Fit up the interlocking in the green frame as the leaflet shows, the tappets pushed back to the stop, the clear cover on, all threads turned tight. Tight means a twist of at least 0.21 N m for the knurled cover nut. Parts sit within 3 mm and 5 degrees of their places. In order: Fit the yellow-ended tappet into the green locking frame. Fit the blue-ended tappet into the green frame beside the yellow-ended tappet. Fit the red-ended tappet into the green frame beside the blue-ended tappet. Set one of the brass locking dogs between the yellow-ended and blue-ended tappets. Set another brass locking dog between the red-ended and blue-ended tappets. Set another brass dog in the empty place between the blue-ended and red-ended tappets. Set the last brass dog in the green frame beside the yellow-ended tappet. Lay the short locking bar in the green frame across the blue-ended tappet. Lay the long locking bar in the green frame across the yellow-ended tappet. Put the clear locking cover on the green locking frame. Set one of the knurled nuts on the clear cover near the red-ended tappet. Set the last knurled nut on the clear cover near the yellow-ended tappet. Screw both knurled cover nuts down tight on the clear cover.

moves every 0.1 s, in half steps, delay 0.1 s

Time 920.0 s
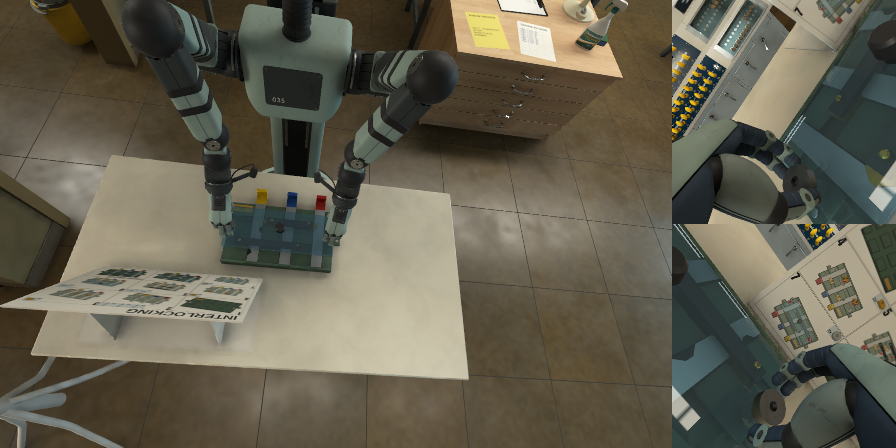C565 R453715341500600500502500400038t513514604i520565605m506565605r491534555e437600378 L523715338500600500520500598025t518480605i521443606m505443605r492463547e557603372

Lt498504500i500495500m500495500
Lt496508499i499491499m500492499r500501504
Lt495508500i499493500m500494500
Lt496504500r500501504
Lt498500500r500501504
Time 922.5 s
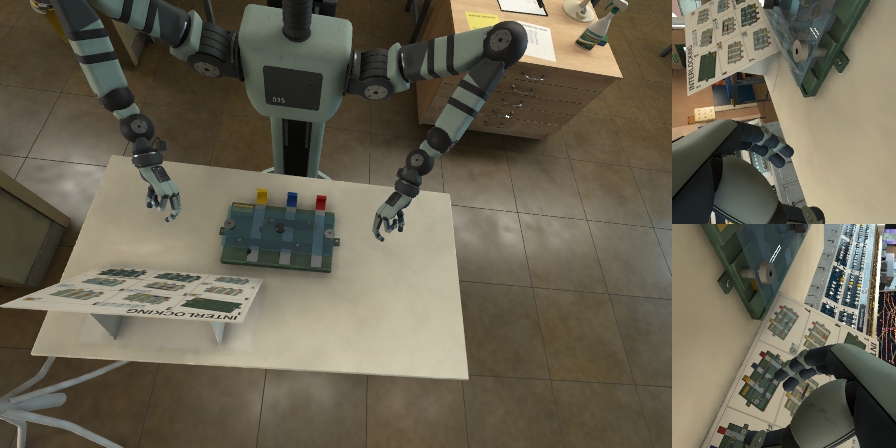C565 R413699340467576444586500450050t513508604i520570605m506571605r491534555e388602410 L563699335528577443590500544050t513492604i520429606m505429605r492466555e602608409

L500498504
R502498502
L500498502
hold
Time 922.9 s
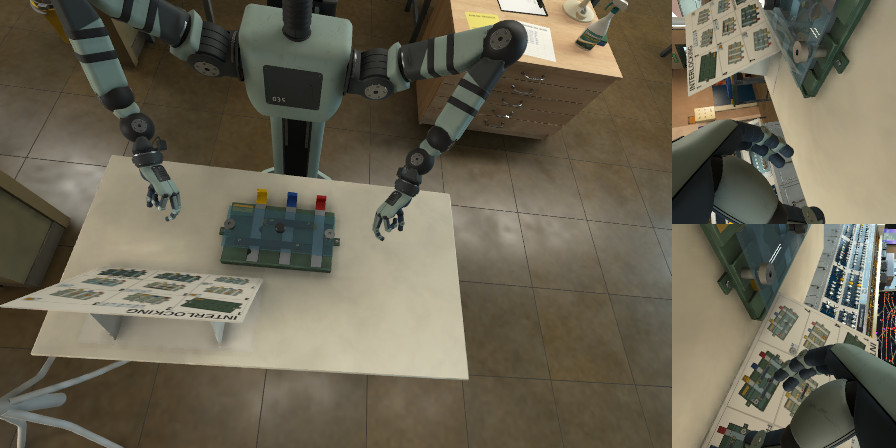C565 R414699341467576444586500450050t513508604i520570605m506571605r491534555e388602410 L563699336528577443590500544050t513492604i520429606m505429605r492466555e602608409

R500500504
hold
R504498502502498498500t500503500i500498500m499498500
R524498501510490494500t500505500i500495500m499495500e533478473
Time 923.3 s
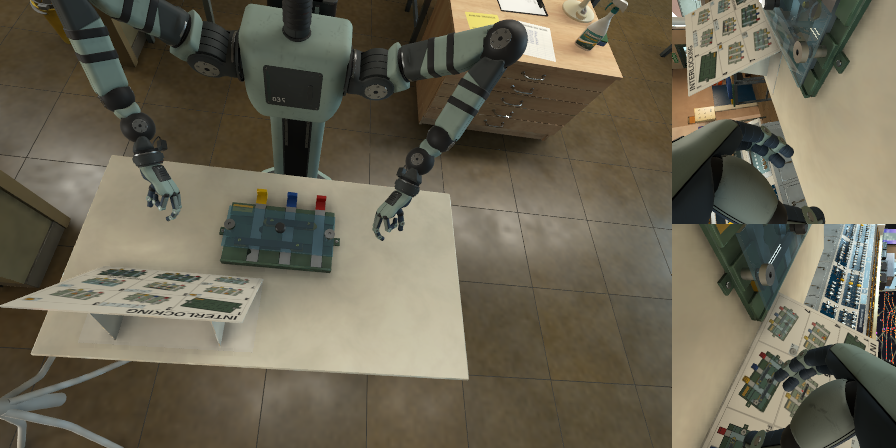C565 R414699341468576444586500450050t513508604i520570605m506571605r491534555e388602410 L563699336528577443590500544050t513492604i520429606m505429605r492466555e602608409

R548498501522482489500t500509500i499496500m500496499e555468459
R576496500538470485500t500501500i500499500m500499500e563470452
R592496500552460483500t500502500i500498500m500498500
R596502500558456484500t500499500i500499500m500499500
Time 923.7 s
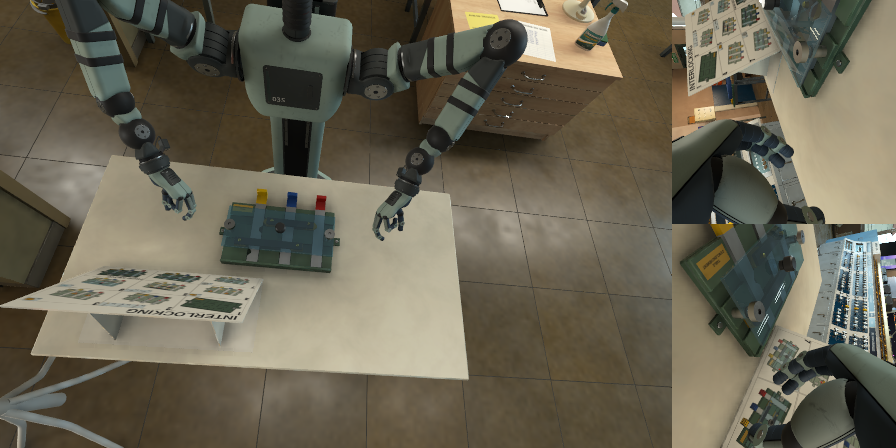C565 R426699341483589457594500465041t513514604i520567605m505567605r491534555e397597404 L563699336528577443590500544050t513492604i520429606m505429605r492466555e602608409

R596510498556458487500
R590526498550464491500
R580540500540470495500
R558542502524480497500
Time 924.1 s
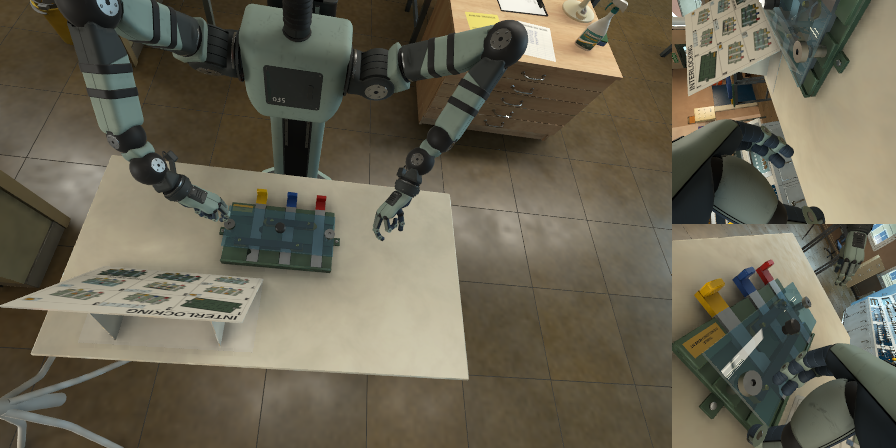C565 R446704341499600491600501493040t513513604i520566605m505566605r491534555e408600388 L563699336528577443590500544050t513492604i520429606m505429605r492466555e602608409

R532534503512490498500
R512518504 L498496504498500500500
L498496504
R498500502500500500500
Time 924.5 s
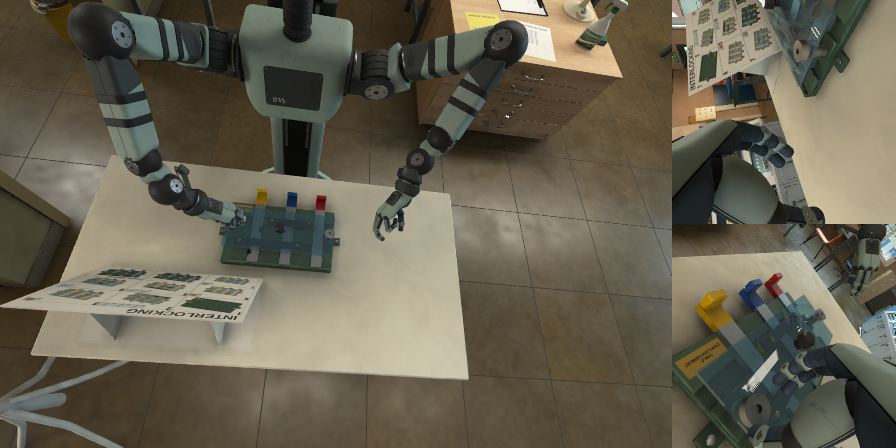C565 R453710341500600500600500500040t513513604i520566605m505566605r491534555e413606378 L563699336528576442590500544050t513492604i520429606m505429605r492466555e603608410

L500500502
hold
hold
hold
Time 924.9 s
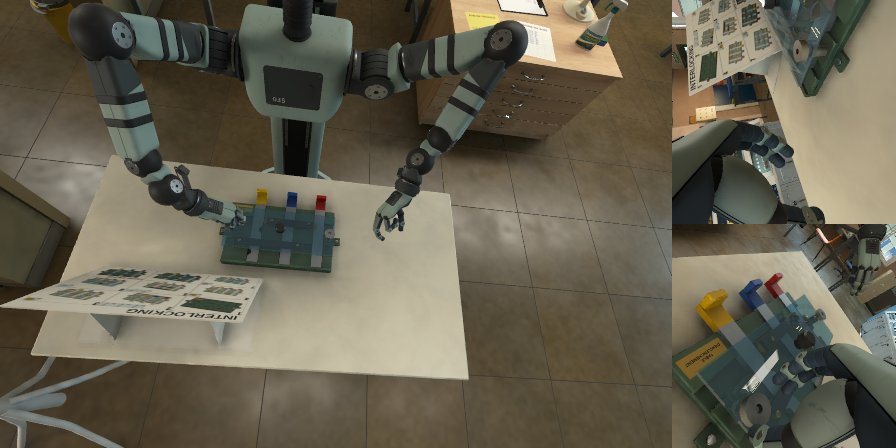C565 R453710341500600500600500501040t513513604i520566605m505566605r491534555e413606378 L563699336528576442590500544050t513492604i520429606m505429605r492466555e603608409

R496498502
hold
hold
hold
R500510500
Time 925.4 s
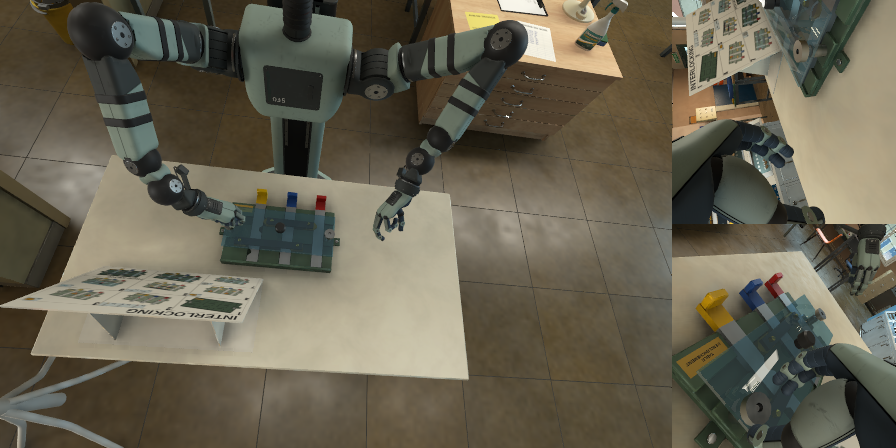C565 R452710341500600500600500501040t513513604i520566605m505566605r491534555e413606378 L563699336528576442590500544050t513492604i520429606m505429605r492466555e603608409

R502522500
R502528500
R500524500
R498514502
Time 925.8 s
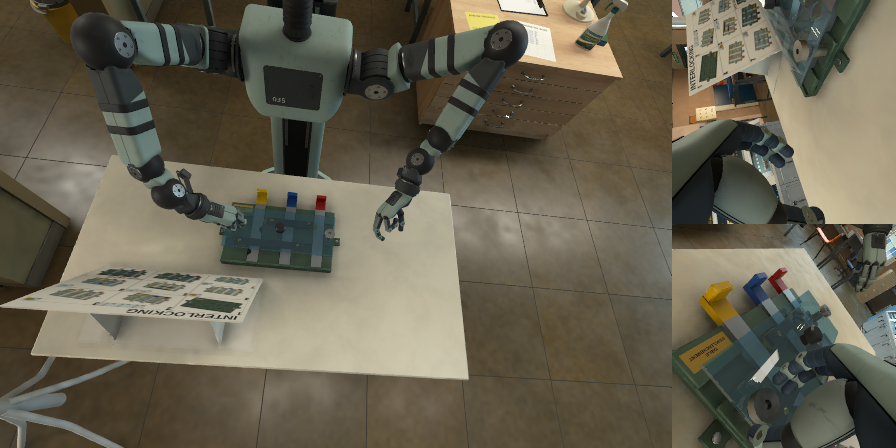C565 R453715340500600500600500500040t513513604i520566605m505566605r491534555e413610375 L563699336528576442590500544050t513492604i520429606m505429605r492466555e603608409

hold
hold
Rt500501500i500498500m500499500
Rt500505500i500495500m500495500
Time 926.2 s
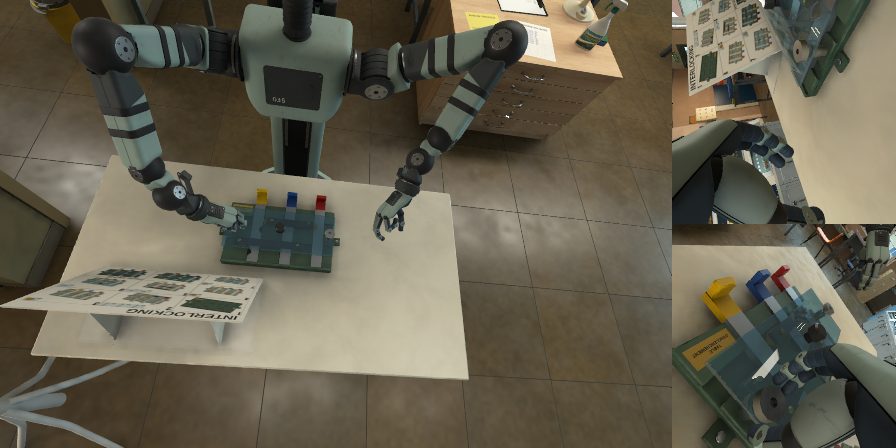C565 R453715341500600500600500501039t513513604i520565605m505566605r491534555e413610375 L563699336528576442590500544050t513492604i520429606m505429605r492466555e603608409

hold
Ri500495500m500495500
Rt500504500i500495500m500495500
Rt500504500i500495500m500496500
